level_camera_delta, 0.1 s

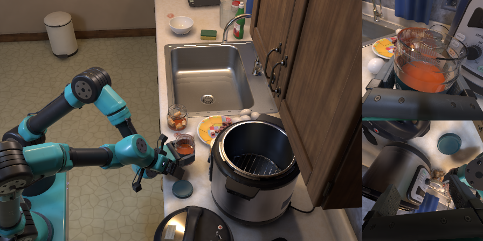R -45 1071 840, 60 79 16, -71 42 56, 94. L 17 1191 1042, 89 3 45, 45 0 -89, 82. Camera 1291, 0 70 71, 100 0 0

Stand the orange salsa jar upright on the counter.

R500500500 L504526482500501500490
